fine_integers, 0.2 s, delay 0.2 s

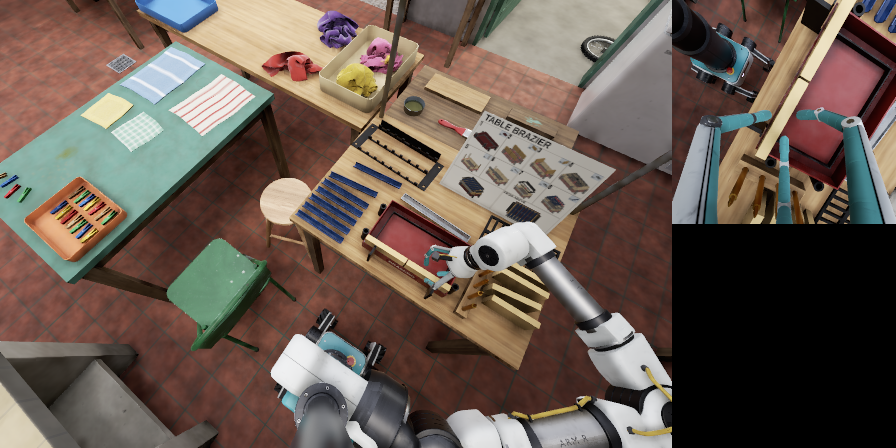R 443 -108 115, -4 21 -98, 100 -5 -6, 44, tips 0 -29 199, 24 14 200, -24 14 199. Base. Camera 103 24 971, 34 22 -91, 53 -85 -1
44322,-10803,11459,-21466,-20318,-1642,4384,0,-2866,19935,2430,1447,19959,-2403,1442,19948,0,0,0

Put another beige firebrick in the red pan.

44951,-14975,16263,-26092,-14961,-1886,4380,0,-2861,20002,2467,1456,19967,-2440,1453,19955,9,-5,0
